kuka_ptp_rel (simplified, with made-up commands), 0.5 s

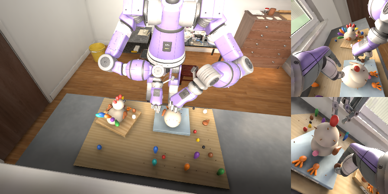R joints 56 30 -85 121 4 -91 86, 357 -17 56, 1 1 -100, 100 0 1, 5, tips 15 32 124, 15 61 125, 7 45 63, -10 42 56. L joints 58 39 -46 110 67 -76 -6, 428 71 168, -12 0 -99, -50 86 6, 9, tips 15 -29 124, 15 -64 126, 7 -44 75, -10 -40 66. Torso joints 499. Base. Camera 911 -11 728, -69 -10 -72, -14 99 0

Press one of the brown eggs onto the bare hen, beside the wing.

R: PTP_REL {A1 -0.99, A2 -0.08, A3 -0.45, A4 -2.08, A5 -1.19, A6 2.09, A7 0.24}
R: GRIP(0.0)
R: SET_thumb({thumb_x 1.0, thumb_y 7.2, thumb_z -5.9})
R: SET_index({index_x 1.6, index_y -5.8, index_z -5.6})
R: SET_ring({ring_x 0.0, ring_y 1.2, ring_z 0.2})
L: PTP_REL {A1 0.14, A2 -0.11, A3 0.01, A4 -0.34, A5 0.11, A6 -0.01, A7 -0.21}
L: GRIP(9.6)
